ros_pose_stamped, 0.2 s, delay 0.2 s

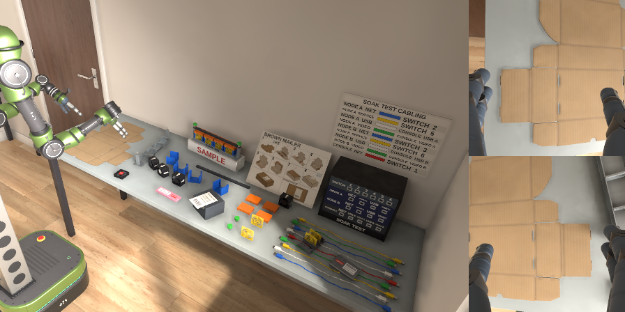R 571 -180 172, 43 17 -89, 8 -99 -15, 126, tips 0 -75 146, 12 74 147, -12 74 147. L 571 181 170, 43 -18 -89, -7 -98 16, 126, tips 0 75 145, 12 -74 147, -12 -74 147. Base. Camera -584 -1607 1143, 74 41 -54, 52 -85 7
right_pose: {position: {x: 0.5712, y: -0.1798, z: 0.1717}, orientation: {x: -0.971, y: -0.020, z: -0.221, w: 0.084}}
right_gripper: {position: 0.1261}
right_thumb: {thumb_x: 0.0000, thumb_y: -0.0749, thumb_z: 0.1456}
right_index: {index_x: 0.0115, index_y: 0.0737, index_z: 0.1467}
right_middle: {middle_x: -0.0115, middle_y: 0.0737, middle_z: 0.1467}
left_pose: {position: {x: 0.5712, y: 0.1807, z: 0.1703}, orientation: {x: 0.971, y: -0.018, z: 0.221, w: 0.086}}
left_gripper: {position: 0.1261}
left_thumb: {thumb_x: 0.0000, thumb_y: 0.0750, thumb_z: 0.1455}
left_index: {index_x: 0.0115, index_y: -0.0739, index_z: 0.1466}
left_middle: {middle_x: -0.0115, middle_y: -0.0739, middle_z: 0.1466}
base: {forward: 0.0000, left: 0.0000, turn_left: 0.000}

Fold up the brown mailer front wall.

right_pose: {position: {x: 0.5714, y: -0.1799, z: 0.1715}, orientation: {x: -0.971, y: -0.020, z: -0.221, w: 0.084}}
right_index: {index_x: 0.0115, index_y: 0.0736, index_z: 0.1468}
right_middle: {middle_x: -0.0115, middle_y: 0.0736, middle_z: 0.1468}
left_pose: {position: {x: 0.5910, y: 0.0925, z: 0.0953}, orientation: {x: 0.998, y: 0.000, z: 0.055, w: 0.019}}
left_gripper: {position: 0.0976}
left_thumb: {thumb_x: 0.0000, thumb_y: 0.0563, thumb_z: 0.1459}
left_index: {index_x: 0.0115, index_y: -0.0548, index_z: 0.1470}
left_middle: {middle_x: -0.0115, middle_y: -0.0548, middle_z: 0.1470}
